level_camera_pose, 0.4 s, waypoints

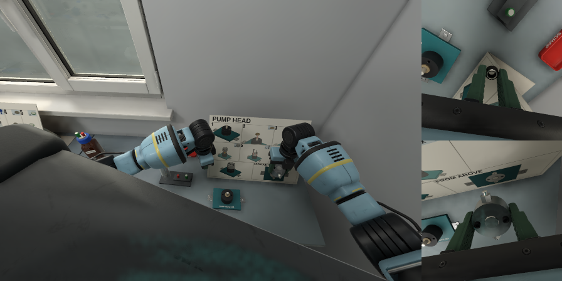R 275 588 366, 0 100 1, 100 0 -7, 52. L -27 593 399, 1 99 11, -33 -10 94, 19. Base. Head 22 48. Camera 721, 0 74 67, 100 0 0
R569647341500600501600500493052 L493648350501599511467490594019 B500500500 E500500

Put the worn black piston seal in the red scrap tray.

R569647341501600500600499494042 L477648372502598519407494537000
